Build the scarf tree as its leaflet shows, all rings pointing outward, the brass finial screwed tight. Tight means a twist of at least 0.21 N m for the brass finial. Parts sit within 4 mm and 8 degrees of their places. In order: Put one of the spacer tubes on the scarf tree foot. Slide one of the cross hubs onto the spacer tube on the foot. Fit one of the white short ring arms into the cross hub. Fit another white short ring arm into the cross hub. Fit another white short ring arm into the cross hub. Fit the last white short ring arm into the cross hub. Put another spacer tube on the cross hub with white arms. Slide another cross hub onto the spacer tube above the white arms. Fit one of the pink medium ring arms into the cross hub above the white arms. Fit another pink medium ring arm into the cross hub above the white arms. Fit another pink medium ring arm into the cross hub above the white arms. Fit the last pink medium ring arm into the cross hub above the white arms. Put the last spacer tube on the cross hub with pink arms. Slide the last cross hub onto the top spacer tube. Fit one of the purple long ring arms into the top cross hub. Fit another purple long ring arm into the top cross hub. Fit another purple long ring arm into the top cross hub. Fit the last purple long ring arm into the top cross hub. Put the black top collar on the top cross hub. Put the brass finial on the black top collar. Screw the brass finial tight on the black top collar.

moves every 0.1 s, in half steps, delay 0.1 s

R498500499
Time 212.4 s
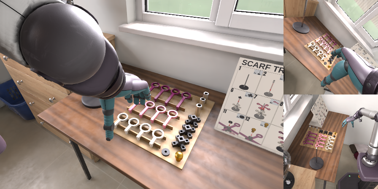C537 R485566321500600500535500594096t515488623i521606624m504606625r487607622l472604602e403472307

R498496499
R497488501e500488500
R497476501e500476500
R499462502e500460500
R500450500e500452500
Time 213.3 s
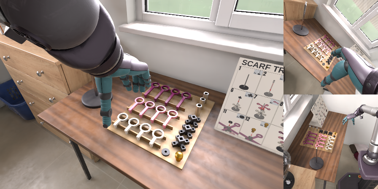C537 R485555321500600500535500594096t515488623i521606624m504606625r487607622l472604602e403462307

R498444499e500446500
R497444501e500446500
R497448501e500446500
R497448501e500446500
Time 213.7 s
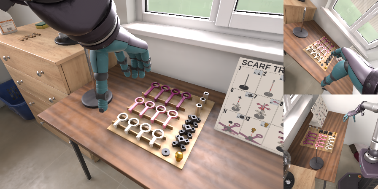C537 R485546321500600500535500594096t515488623i521606624m504606625r487607622l472604602e403453307

R500446500e500446500
R500444500e500446500
R500444500e500446500
R497446501e500446500
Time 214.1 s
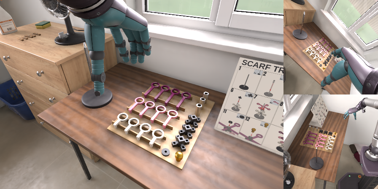C537 R485537321500600500535500594096t515488623i521606624m504606625r487607622l472604602e403443307

R497448501e500446500
R498448499e500446500
R498446499e500446500
R498446499e500446500
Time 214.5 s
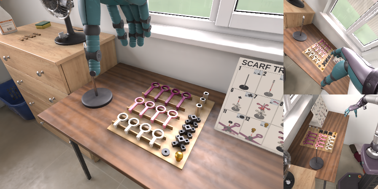C537 R485528321500600500535500594096t515488623i521606624m504606625r487607622l472604602e403434307

R498446499e500446500
R497452501e503448499
R498462499e505452498
R497476501e505468498
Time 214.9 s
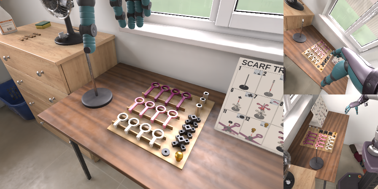C537 R485519321500600500535500594096t515488623i521606624m504606625r487607622l472604602e403425307

hold
hold
hold
hold
B503495495
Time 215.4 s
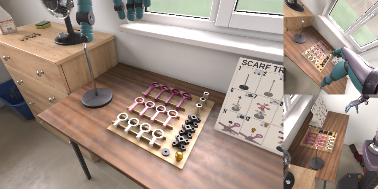C537 R485516321500600500535500594096t515488623i521606624m504606625r487607622l472604602e404421307

B508485484
B515473471
R509502500 B521462460
B526453451
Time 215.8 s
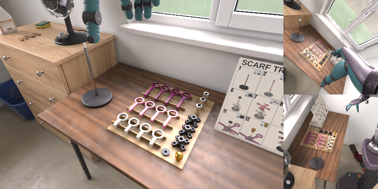C537 R490515317500600500538500592096t515488623i521606624m504606625r487607622l472604602e409421307

B529446444
B531442439
B531440437
B530441438
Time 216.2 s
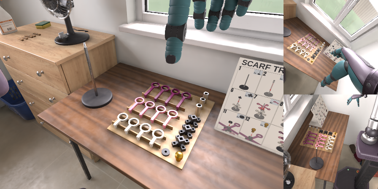C537 R516516301500600500552500585096t515488623i521606624m504606625r487607622l472604602e434421303

B528445442
B526451448
B522460457
B516470468
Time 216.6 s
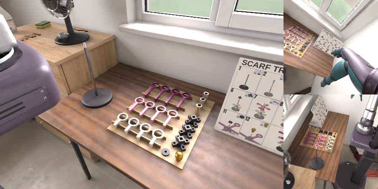C537 R540516278499600500566500575096t515488623i521606624m504606625r487607622l472604602e458421294

B510482481
hold
hold
hold
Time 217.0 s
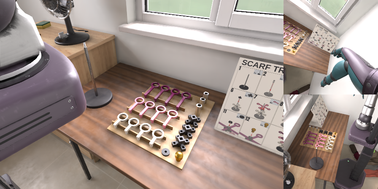C537 R548516268500600500570500571096t515488623i521606624m504606625r487607622l472604602e467421290

hold
hold
hold
hold
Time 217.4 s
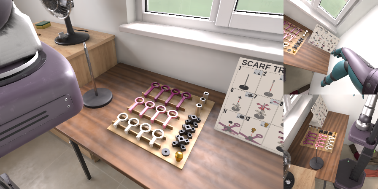C537 R547516269500600500570500571096t515488623i521606624m504606625r487607622l472604602e467421290

hold
hold
Rr500497501
Ri501500500m501500500r500476499l501488505
Ri502500500m502500500r501442481l505457504
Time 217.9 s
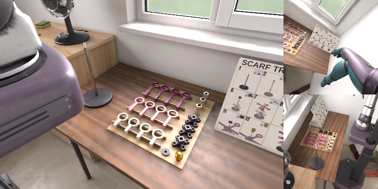C537 R547516269500600500570500571096t515488623i521606624m504606625r487605622l472604602e467421290

Rr502439455l507437481
Ri502500500r502460450l505449457
Rl503476457
Rr501499488
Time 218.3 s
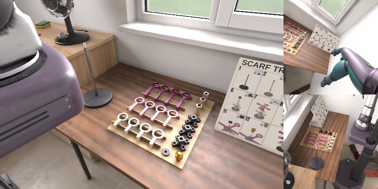C537 R547516269500600500570500571096t515488623i523605624m506606625r489540576l478538577e467421290

Rr501500497l501501491
R497504505t500508501i500489501m500492500r501501495l500501495
R493516519504502500500t500512501i500485501m500488500l500501497
R487536538510504498500t500512501i500487500m500488500
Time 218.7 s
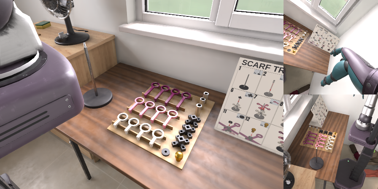C537 R547516269500600500570500571094t515492624i524599626m506602625r490540568l479539560e467421290

R481560562516510499500t500512500i500489500m500488500
R476582585519514498500t500513500i500488500m500488500
R473598605519518503500t500513500i500487500m500488500
R470608619515520506500t500512500i500488500m501488500
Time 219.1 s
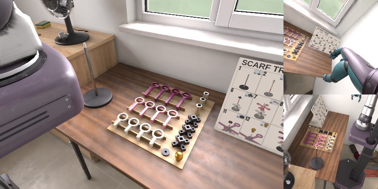C537 R545527280500600509574494567062t515508624i524583626m506586625r491540566l479539560e468422289

R470612627510522512500t500511500i500495500m501488500
R471612629505524516500t500503500i500496500m500495500
R475612631500524522500t500502500m500496500
R479612631497524528500t500499500i500499500m500499500
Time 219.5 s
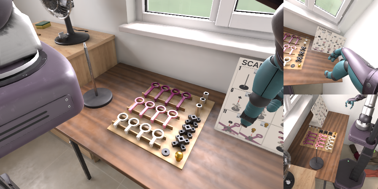C537 R540546302495599515583495556041t515518624i524574625m506575625r491540566l479539560e473424288

R483610633494524533500t500506499i500497499m500496499r500500499l500500499
R488608631494524533500t500501500i500499500m500499500r499500500l501500500
R496600626497520528500t500507499i500496499m500497499r500500499l500500499
R503592621501518523500t500500501i500501500m500501500r500500501l500500501e602576512
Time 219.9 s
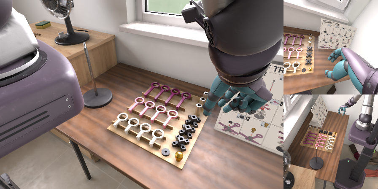C537 R537565324479597515589513544037t515520624i524572625m506572625r490540566l479539559e487430290

R508584615507516517500i500501500e597570557
R514580613510516512500
R522580615513514505500t500499500
R532582620516514499500
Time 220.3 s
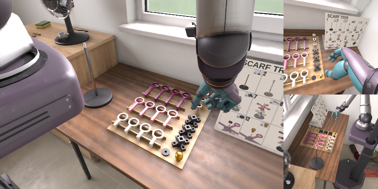C537 R538579344470593521591522536037t515521625i524572625m506573625r490540566l478539560e505443297

R540586627521516495500e563590639
R547586630526516489500e554602630
R553586633528518485500e545612622
R555586632528518481500e534618612
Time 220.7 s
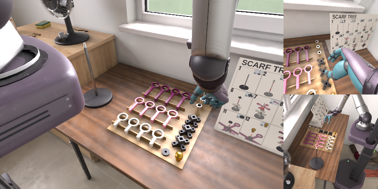C537 R545594366474590534594515531037t515521625i524572625m506573625r490540566l478539560e516457320

R552588626527518482500
R543594603522516484500
R533592576517512489500
R520580544e510600537
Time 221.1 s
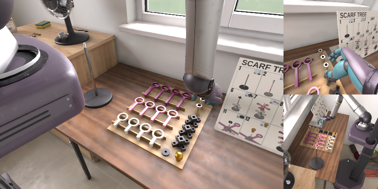C537 R554610387485586548597503524037t515521625i524572625m506573625r490540566l478539560e522478337

R510560521
R504532505
R500512500501502498500
hold
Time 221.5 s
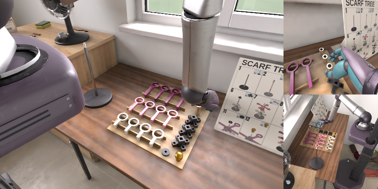C537 R556620391488585551598501522037t515521625i524572625m506573625r490540566l478539560e523491342

hold
hold
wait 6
R501496498500498500500
R504494500498496499500
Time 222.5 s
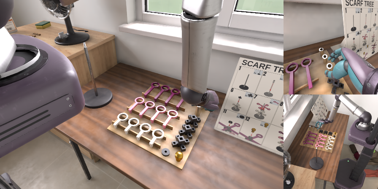C537 R556620391489585551598500521037t515521625i524572625m506573625r490540566l478539560e523492342

R505494503500498500500
R503494504
R499496502502502501500
R498496499
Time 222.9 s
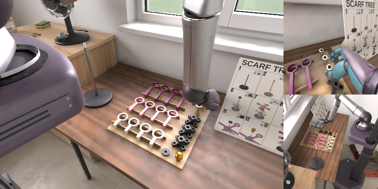C537 R557619392488585551598500522037t515521625i524572625m506573625r490540566l478539560e523491342

hold
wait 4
R499516497
R501532498
R499542497
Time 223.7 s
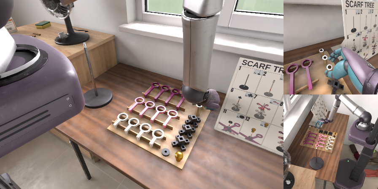C537 R557619392488585552598500521037t515521625i524572625m506573625r490540566l478539560e523491342

R500540500
R498526499
Re503514495
hold
